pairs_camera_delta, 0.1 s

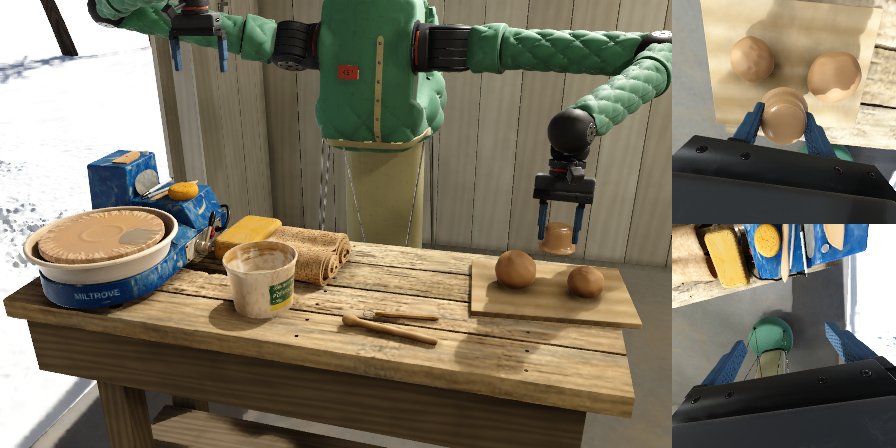R -325 -380 1511, 3 92 40, -96 -9 28, 110. L 447 23 1263, -5 98 21, -93 -12 35, 53. Camera 633, -3 -92 -39

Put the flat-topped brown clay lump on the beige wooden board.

R: position x=+0 y=+0 z=+0 rotation rx=-0.1 ry=+0.1 rz=+0.0 | L: position x=-1 y=-1 z=-1 grip=-3
